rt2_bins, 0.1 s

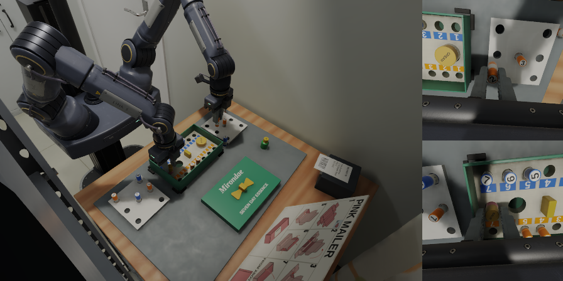R 477 -45 64, 1 0 -100, 0 100 0, 24. L 479 213 109, 0 0 -100, 0 100 0, 15. Base. Camera 902 -371 784, -41 53 -75, 77 64 3

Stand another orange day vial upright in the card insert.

0 128 127 137 128 128 128 199 135 114 130 128 128 128 228 128 128 128
